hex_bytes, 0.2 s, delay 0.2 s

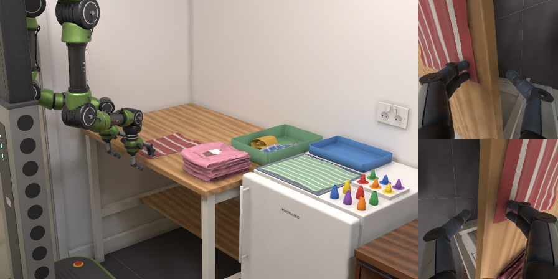R -288 964 2483, 37 81 46, 51 -59 63, 64, tips 0 -41 146, 12 40 146, -12 40 147. L -403 965 2627, 54 81 23, -74 59 -32, 64, tips 0 41 146, 12 -41 146, -12 -40 147. Base. Camera 956, 0 33 94, 100 0 0

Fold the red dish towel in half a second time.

8007F880D8008008007ED8008008008008008008008008007FE8098038008008007FF800800800800800800800800800800800800
